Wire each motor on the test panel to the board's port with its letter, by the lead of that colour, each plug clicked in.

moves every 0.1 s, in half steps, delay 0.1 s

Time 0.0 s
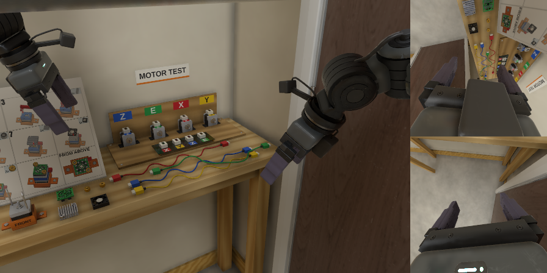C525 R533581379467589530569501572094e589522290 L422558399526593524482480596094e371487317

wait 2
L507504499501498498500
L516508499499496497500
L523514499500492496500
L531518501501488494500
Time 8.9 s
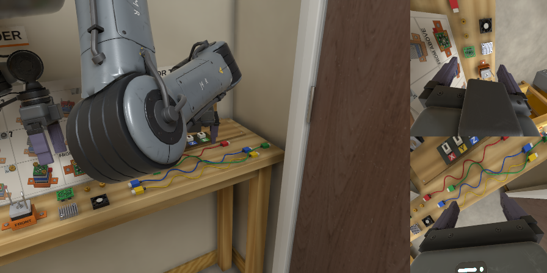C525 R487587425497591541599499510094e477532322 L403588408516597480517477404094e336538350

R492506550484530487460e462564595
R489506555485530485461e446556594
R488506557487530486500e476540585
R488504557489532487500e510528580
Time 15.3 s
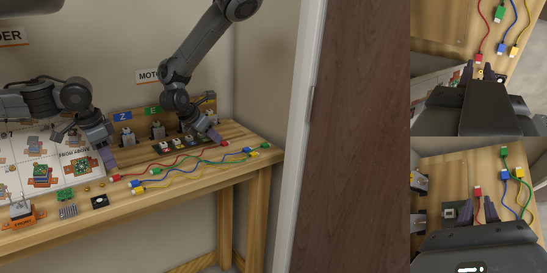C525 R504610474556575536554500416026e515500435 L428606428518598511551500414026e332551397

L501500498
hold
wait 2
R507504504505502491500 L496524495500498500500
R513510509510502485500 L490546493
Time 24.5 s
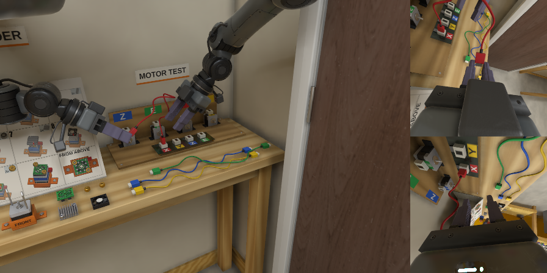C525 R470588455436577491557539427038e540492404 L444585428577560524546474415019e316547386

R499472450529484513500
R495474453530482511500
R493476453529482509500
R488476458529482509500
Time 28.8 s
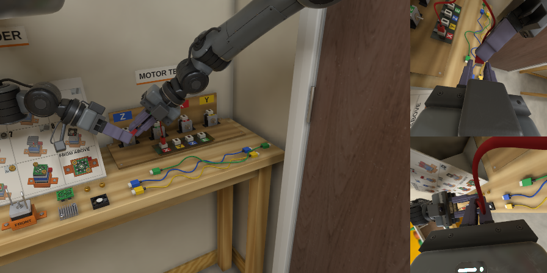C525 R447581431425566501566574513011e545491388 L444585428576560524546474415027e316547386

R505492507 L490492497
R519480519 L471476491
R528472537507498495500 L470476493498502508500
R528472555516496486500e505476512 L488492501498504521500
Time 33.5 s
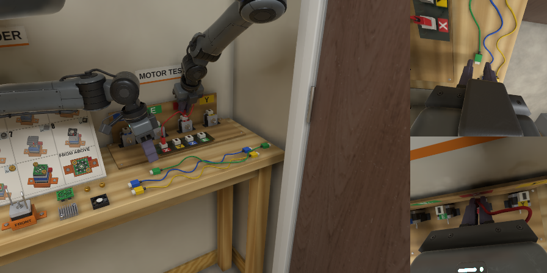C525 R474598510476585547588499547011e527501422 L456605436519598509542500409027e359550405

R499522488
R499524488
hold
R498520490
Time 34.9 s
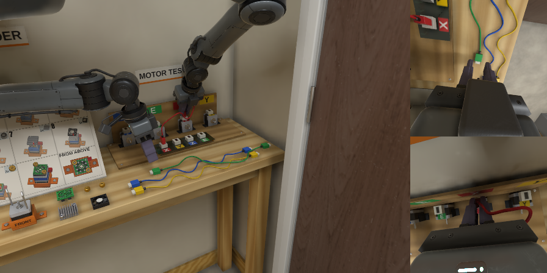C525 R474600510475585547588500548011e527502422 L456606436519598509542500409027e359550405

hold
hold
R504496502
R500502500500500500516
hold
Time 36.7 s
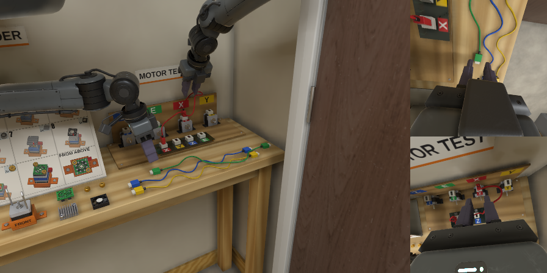C525 R481576496476585547589500546027e540487408 L456605436519598509542500409027e359550405

R518470471496534498500
R519478472496536498500
R523482474499538497500
R526486473500536496500
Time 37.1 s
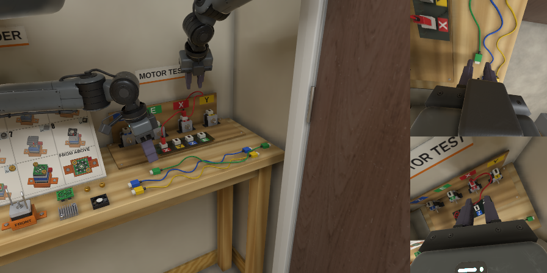C525 R486568489491586550598499519027e543484403 L456605436519598509542500409027e359550405

R531490471498536495500
R534492473498536495500
R538496475500536496500
R541500474500538496500
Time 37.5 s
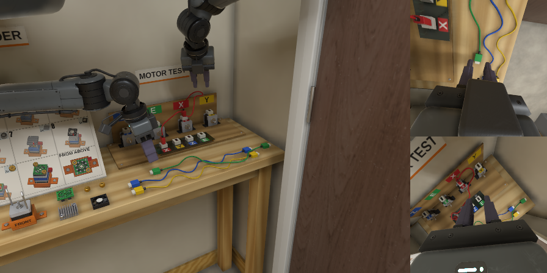C525 R492566483506586550600496495027e544483401 L456605436519598509542500409027e359550405

R546506472501536494500
R547510475501536494500e498498508
R551516475501536494500
R552520478504536493500
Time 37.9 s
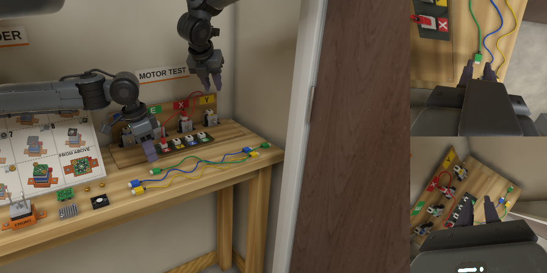C525 R504567477525585546593492464027e544483401 L456605436519598509542500409027e359550405

R555526477505536491500
R556532480505536491500
R555538481506536492500
R557546482506536492500
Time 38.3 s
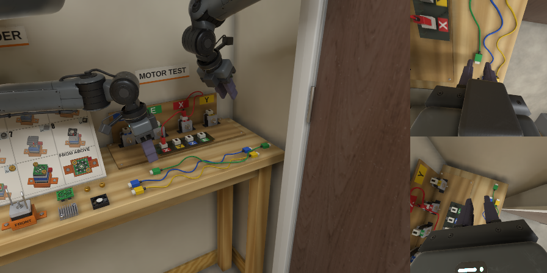C525 R516573472542581540579489440027e543486402 L456605436519598509542500409027e359550405

R557554487509534491500
R552562491511534492500
R548572494513534493500
R546580499514532494500
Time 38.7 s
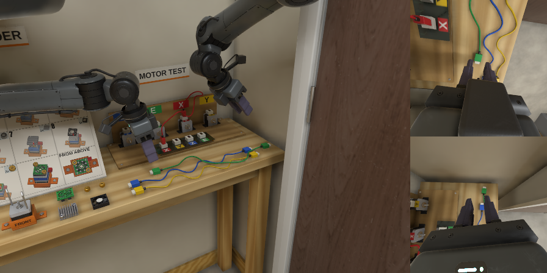C525 R528586469557576532559490420027e541492404 L456605436519598509542500409027e359550405

R538586504514530494500e472540528
R529586509514528494500
R520570510513520496500
R512550504510514498500
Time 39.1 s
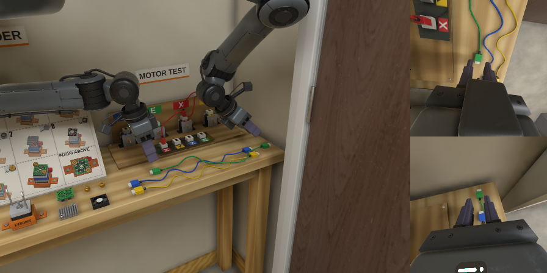C525 R536605470567570526539497408027e534502410 L456605436519598509542500409027e359550405

R505524503
hold
hold
hold
hold
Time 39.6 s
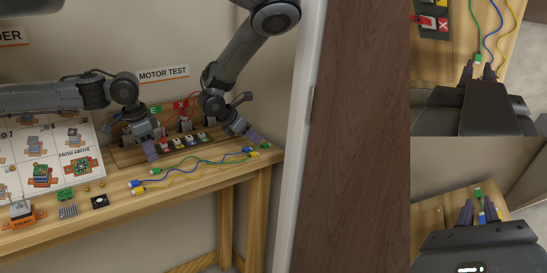C525 R537609471568569525535500406027e531505412 L456605436519598509542500409027e359550405

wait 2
R509508505503498495500 L495524497499502502500
R517514507506498488500 L490548497499504502500
R521518507507496483500 L488552496500504500500
R523520508507494483500 L490544497
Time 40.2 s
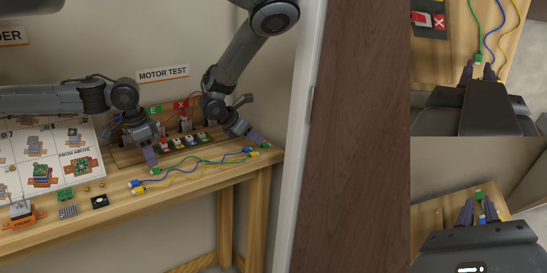C525 R539611471571565528536500407027e530506413 L455611436518598508540500408027e359550405

R524516510504496488500 L492532498
R522514509503498495500 L496520498
R519512507 L498510499
R512510504
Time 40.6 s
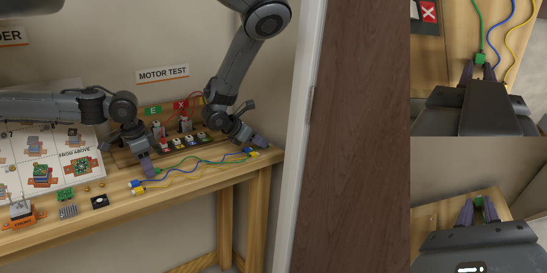C525 R544614473576558531539500408027e527508417 L453618435519598508539500408027e357550406

hold
hold
R500500500500500500473 L501502498500500500473
hold
hold
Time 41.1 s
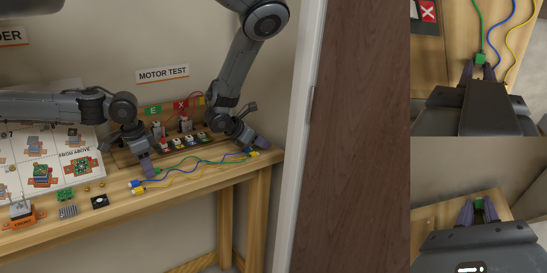C525 R546616474576557532539500408027e526508417 L453618435519598508539500408027e357550406

hold
hold
L500502500
hold
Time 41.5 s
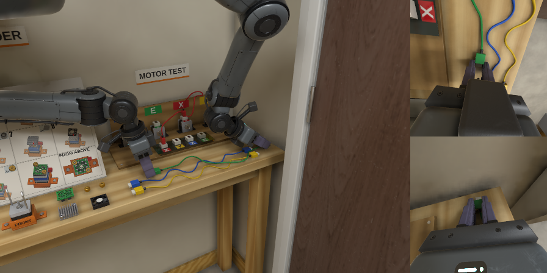C525 R546616474576557532539500408019e526508417 L454618435519598508539500408019e357550406

hold
R502478501496498507500 L499476502
R501458503494494515500 L499450502500500496500
R503460508500486518500 L500442500499494484500
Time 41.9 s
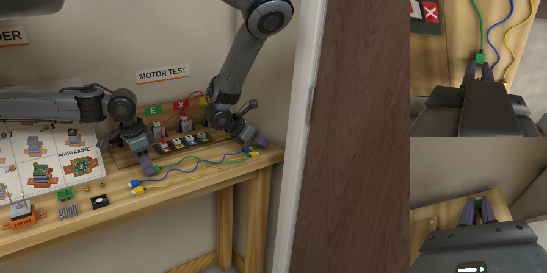C525 R546613474573560532540500408019e528506417 L453615435519598508539500408019e357550405

R498474508506476519500 L493446501500488473500
R494482508509470521500e538444470 L487458500501486469500
R493484510509468521500e536458458 L489464503500486466500
R489484512505468521500e531474449 L489470503501486464500
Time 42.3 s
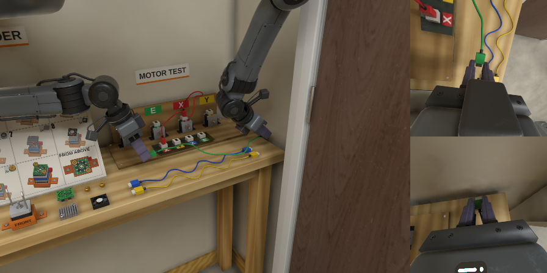C525 R545607476556569546555511417019e537493411 L452604435538592510546491412019e348552399

R484484514501468521500e528482447 L487474502501486464500
R476484515495470522500e521486455 L489476503501486464500
R471484516489472521500e515484467 L490478502501486464500
R466486518483476523500 L487480502502486465500
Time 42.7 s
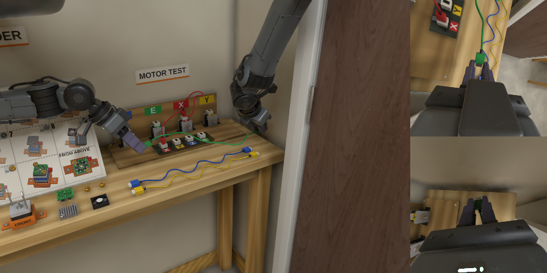C525 R541603479532577556570520432019e543488401 L449598436560578516551478417019e337551388

R458488516479482523500 L487484504502486465500
R457490514475486523500 L488486505500486466500
R455492513472490524500 L489488503499488468500
R453494512470494523500 L489494503500490473500
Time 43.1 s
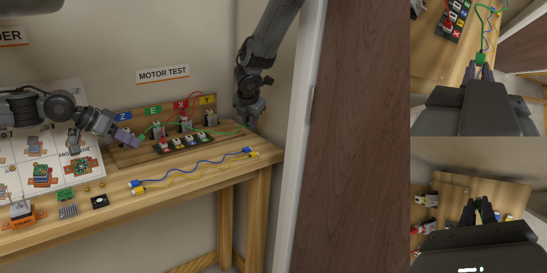C525 R532601482511589545575522438019e544485401 L447594437576560523552464423019e328549380

R450496510468498522500 L492496503500492482500
R452496511469502520500 L496498500500496491500
R452496511469504520500
R452498509469504520500
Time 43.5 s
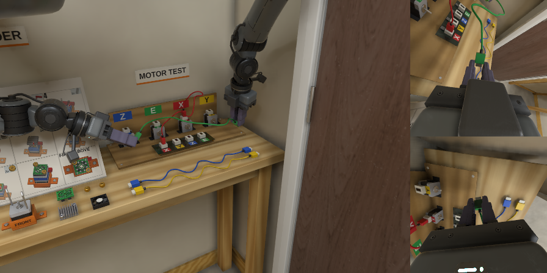C525 R522600484497597526573520435019e540484411 L445593437581551527551458425019e324547377

R452500509469506520500
R452502506469508520500
R452502506471510521500
R454502505471510521500
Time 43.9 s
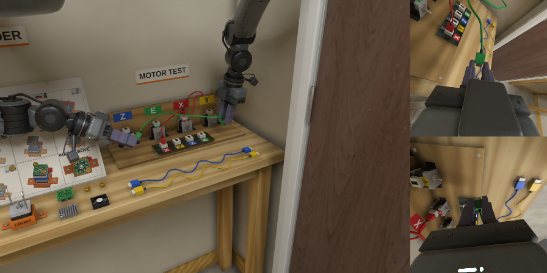C525 R510600487480598501566514426019e531486425 L445593437581551527551458425019e324547377

R454504505471512521500
R454504505471514521500
R456506502474514520500e423528557
R456506502474514520500e411530550
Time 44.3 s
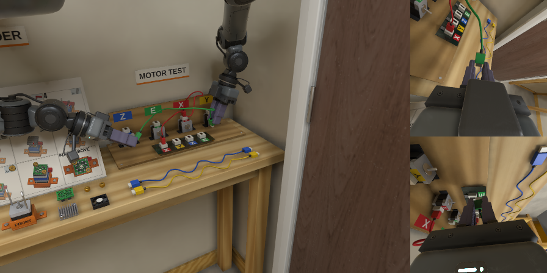C525 R500601488463591483556507417019e517492437 L445593437581551527551458425019e324547377

R460506504475514518500e400540545
R471514508485510512500e412548526
R484522505492504507500e440544507
R494518499
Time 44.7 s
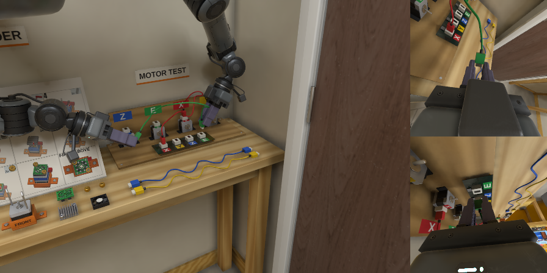C525 R492603489451583473548500412019e497501446 L445593437581551527551458425019e324548377

hold
hold
R502500501
L500500500
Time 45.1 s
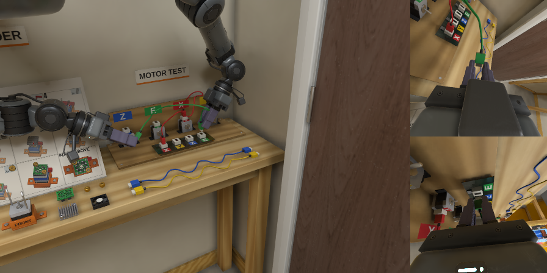C525 R492605489450582473548500412019e494504446 L445593437582551527551458425019e324548377

hold
hold
R500506500
R500512500
R498514499
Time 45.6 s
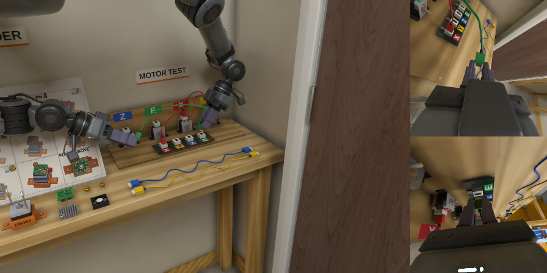C525 R492605489450582473548500412019e494504446 L445593437582551527551458425019e324548377

R500514500
R500512500
R501512498
R499516497
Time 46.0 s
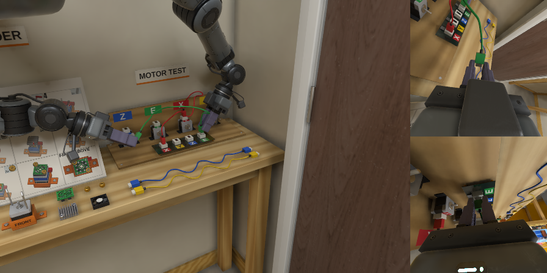C525 R492608489450582473548500412019e492507445 L445593437582551527551458425019e324548377

R498522495
R498520495
R498516495
hold
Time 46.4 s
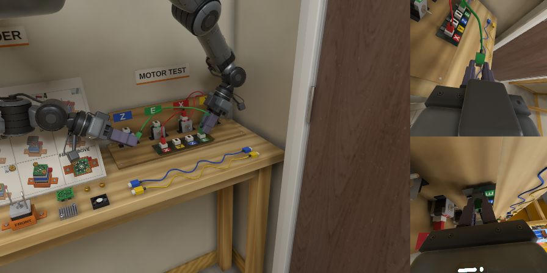C525 R492610489450582473548500412019e492508444 L445593437582551527551458425019e324548377

hold
R498514495
R498518495
R498516495
R500512496
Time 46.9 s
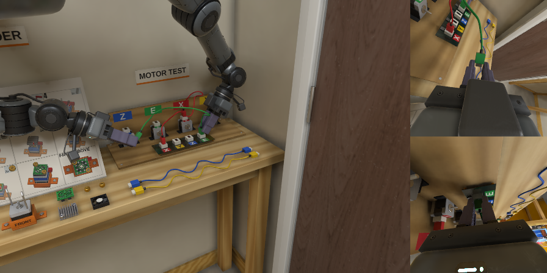C525 R492610489449581472548500412019e491509444 L446593437582551527551458425019e324548377

R501504494
R503498495
R503496495
hold
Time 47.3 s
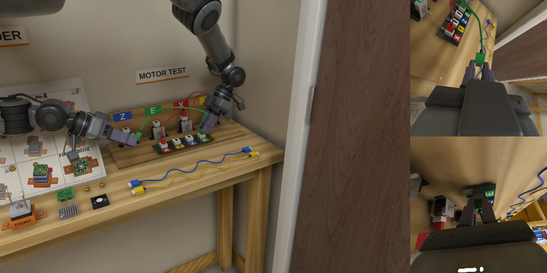C525 R492610489450582473548500412019e492508445 L445593437581551527551459425019e324548377

hold
R502500496
R500502500497500501510
R500502500497500501508
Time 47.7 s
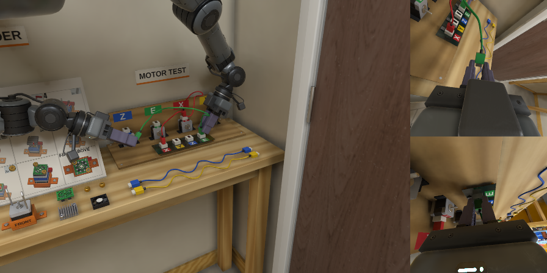C525 R492610488450583473548501412019e492508445 L445593437581551527551458425019e324548377

hold
hold
R502498501
R514478507
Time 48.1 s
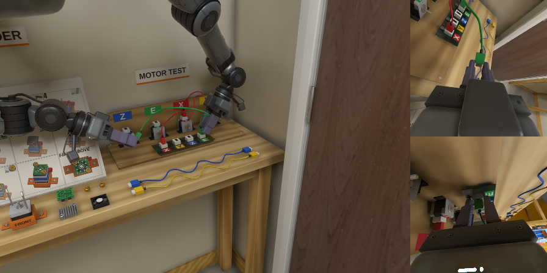C525 R492610488450582472548500412027e491509444 L445593437582551527551458425019e324548377

R526458511502500501500e514476507
R527448500507494508500e532462508
R519450481510484514511
R512458464515480519500
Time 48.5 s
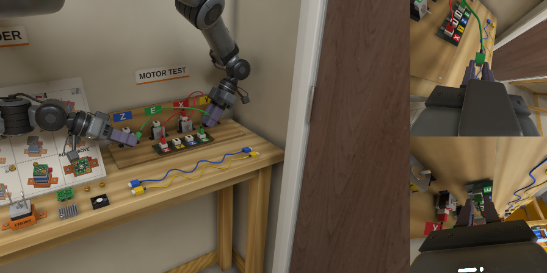C525 R496602489448581474549503413027e495503446 L445593437582551527551458425019e324548377

R503466456517478523500
R498470452517476523500
R493472453519476524500
R491472452519478524500
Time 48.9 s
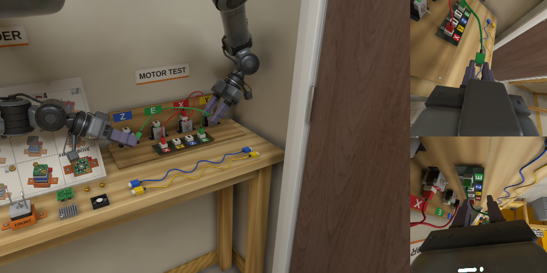C525 R497594481440576474561522424038e512494440 L445593437582551527551458425019e324548377

R489472452520478522500
R486472450523478521500
R482474448524480519500
R478476448524480519500 L500500500
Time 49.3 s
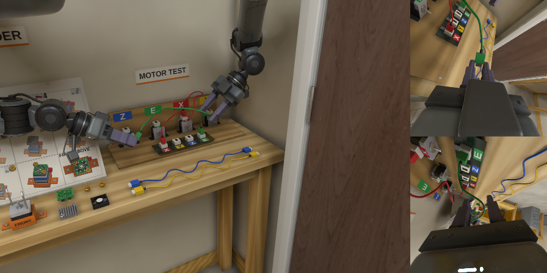C525 R495588470433570475567545441038e527488429 L445593437582551527551458425019e324548377

R473476448525478517500
R467478447526478516500
R462480447527480514500
R454482446528480512500
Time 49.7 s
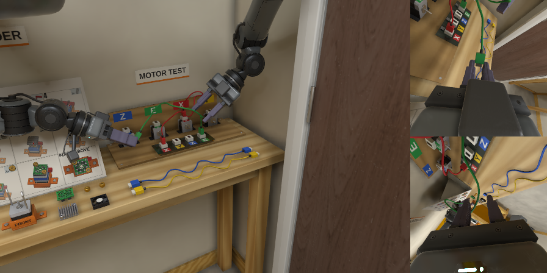C525 R489583458428565477569563463038e537485415 L445593437582551527551458425019e324548377

R445482446528480508500
R433486447530480502500
R424490447530480498500e516488465
R415496451529480492500
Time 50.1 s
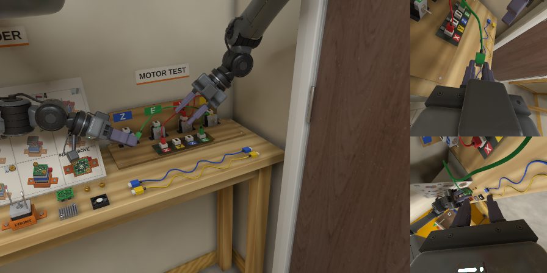C525 R477579446428566481569572489038e543483403 L445593437582551527551458425019e324548377

R410502460526482489500
R415518476518488491500
R429534497510494494500
R448536509
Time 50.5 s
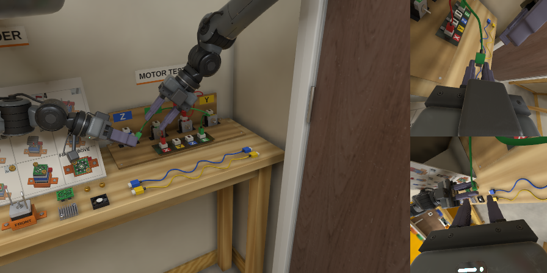C525 R457580438435574485573567512038e543484403 L445593437581551527551458425019e324548377

R464532513
R482520509500500500500
hold
hold
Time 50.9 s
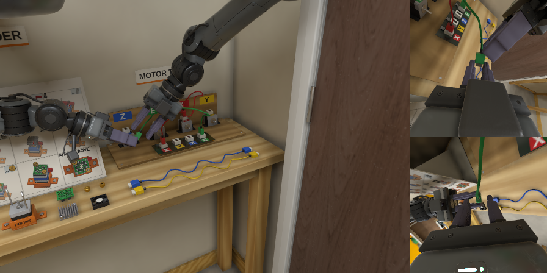C525 R449587440436575485574566514038e539489410 L445593437581551527551458425019e324548377

hold
hold
R497504501
R494508503
R489510503
